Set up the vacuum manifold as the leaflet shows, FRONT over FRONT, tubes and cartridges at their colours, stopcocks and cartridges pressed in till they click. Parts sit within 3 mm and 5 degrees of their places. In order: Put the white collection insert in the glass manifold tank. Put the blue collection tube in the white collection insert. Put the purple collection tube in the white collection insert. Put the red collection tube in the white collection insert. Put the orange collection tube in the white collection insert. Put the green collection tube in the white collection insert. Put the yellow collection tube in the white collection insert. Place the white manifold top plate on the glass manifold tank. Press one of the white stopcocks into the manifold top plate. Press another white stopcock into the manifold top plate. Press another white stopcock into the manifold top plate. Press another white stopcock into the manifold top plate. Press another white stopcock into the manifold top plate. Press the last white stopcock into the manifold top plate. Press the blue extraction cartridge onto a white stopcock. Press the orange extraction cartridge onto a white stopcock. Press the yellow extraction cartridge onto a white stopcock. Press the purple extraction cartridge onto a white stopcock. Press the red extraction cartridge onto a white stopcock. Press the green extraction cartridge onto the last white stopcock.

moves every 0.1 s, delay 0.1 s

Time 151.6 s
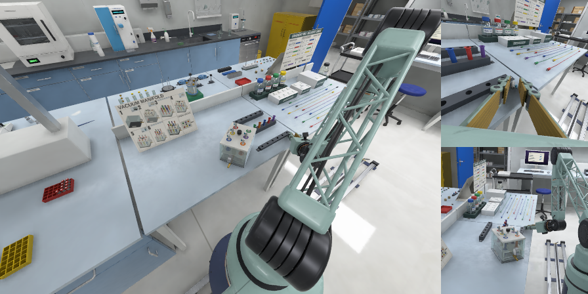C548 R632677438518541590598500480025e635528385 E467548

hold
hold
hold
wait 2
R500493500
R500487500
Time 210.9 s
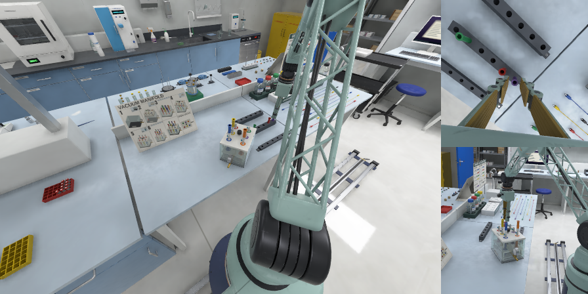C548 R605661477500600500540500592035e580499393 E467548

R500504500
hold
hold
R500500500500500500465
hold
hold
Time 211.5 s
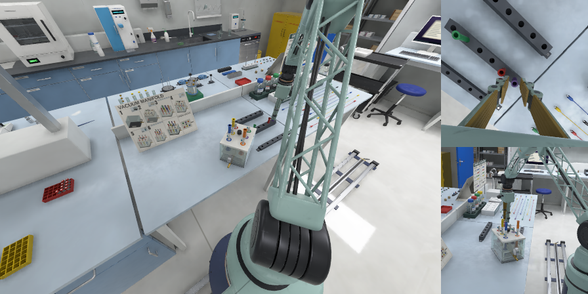C548 R605663478500600500540500592029e580499393 E467548

hold
hold
hold
R500499500
R500493500
R500485500
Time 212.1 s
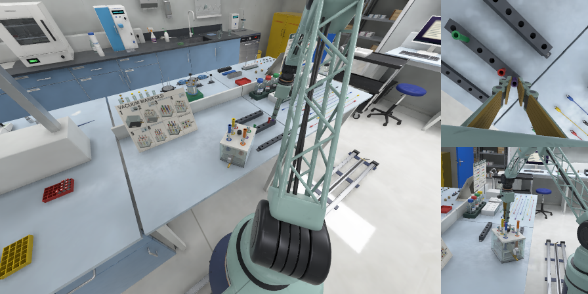C548 R605662478500600500540500592018e580499393 E467548

R499470499
R498459498
R491454490
R483457480
R474466469
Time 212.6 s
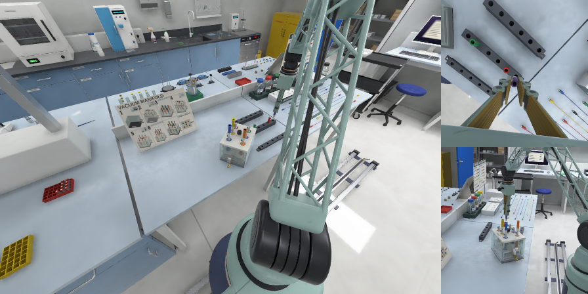C548 R602643474500600501540499592018e575487382 E467548

R468474462
R465480458
R465480457
R465480457
R465480458
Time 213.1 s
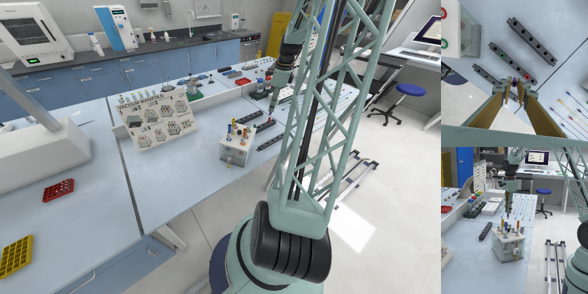C548 R585631453501600503540497592018e564469364 E467548

R464481458
R464480458
R464481457
R465480457
R465480457
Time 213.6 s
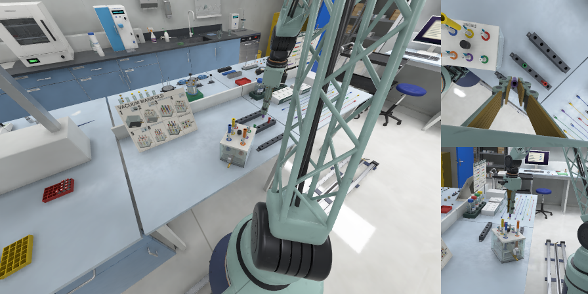C548 R566621431501600503540497592018e553456343 E467548

R465480458
R464481458
R465481458
R467482460
R470485464
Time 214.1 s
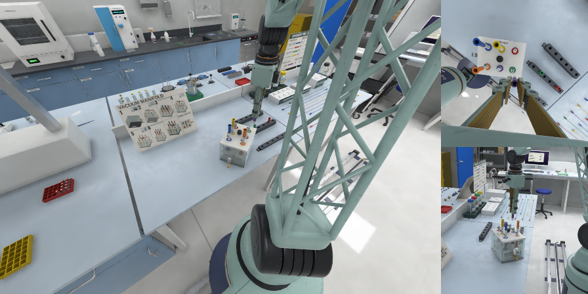C548 R549611410502600502540497592018e545447321 E467548

R476496473
R484508482
R492517491
R498516497
R500510500
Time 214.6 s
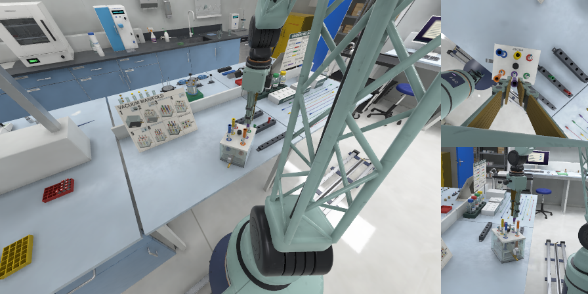C548 R541614401500600500540500592018e543446318 E467548

hold
hold
hold
hold
R500504500
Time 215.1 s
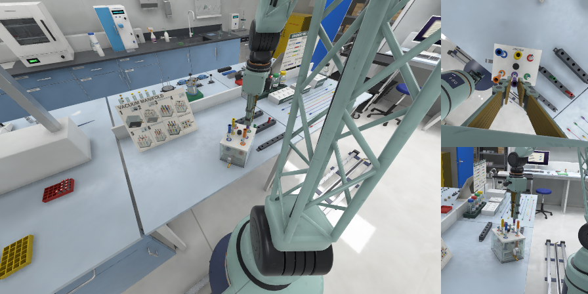C548 R541615401500600500540500592018e543446318 E467548

R500508500
R500511500
R500510500
R500510500
R500512500
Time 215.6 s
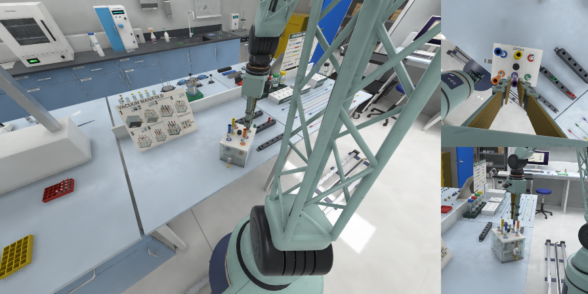C548 R541618402500600500540500592018e543447321 E467548

hold
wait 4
R500505499
R500503499
R500500499
R500498500
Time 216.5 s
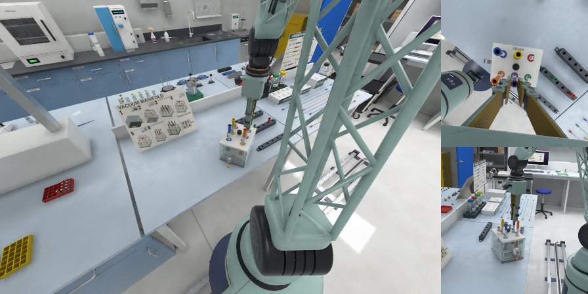C548 R541619401500600501540499592018e543447321 E467548

hold
hold
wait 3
R500500500
R500501500500500500512
R500501500
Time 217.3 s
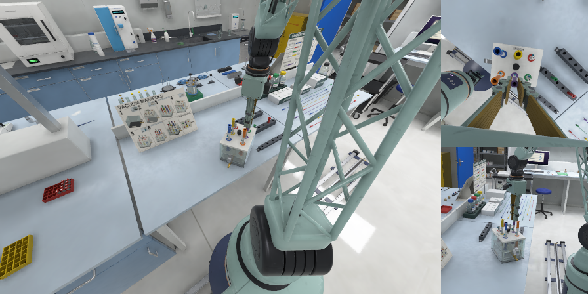C548 R541619401500600500540500592018e543447322 E467548

hold
R500501500
R500500500
R500494500
R500487500
